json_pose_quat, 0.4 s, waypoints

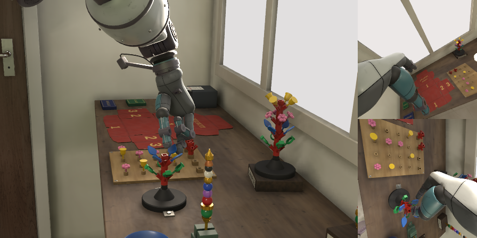R 709 -227 125, -16 -62 -76, 70 47 -53, 15, tips 21 32 153, 23 81 155, 9 54 90. L 611 251 537, 0 0 -100, -100 0 0, 119, tips 22 14 152, 30 -130 154, 6 -130 154. Camera 481 -1182 463, 23 93 -27, 97 -24 2
{"right": {"position": [0.709, -0.227, 0.125], "rotation": [0.059, 0.388, 0.855, -0.339], "gripper": 0.015, "thumb": [0.021, 0.032, 0.153], "index": [0.023, 0.081, 0.155], "middle": [0.009, 0.054, 0.090]}, "left": {"position": [0.611, 0.251, 0.537], "rotation": [0.001, 0.707, -0.707, 0.001], "gripper": 0.119, "thumb": [0.022, 0.014, 0.152], "index": [0.030, -0.130, 0.154], "middle": [0.006, -0.130, 0.154]}}

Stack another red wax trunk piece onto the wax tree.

{"right": {"position": [0.721, -0.212, 0.138], "rotation": [0.064, 0.392, 0.859, -0.325], "gripper": 0.012, "thumb": [0.021, 0.035, 0.153], "index": [0.023, 0.080, 0.155], "middle": [0.009, 0.054, 0.092]}}
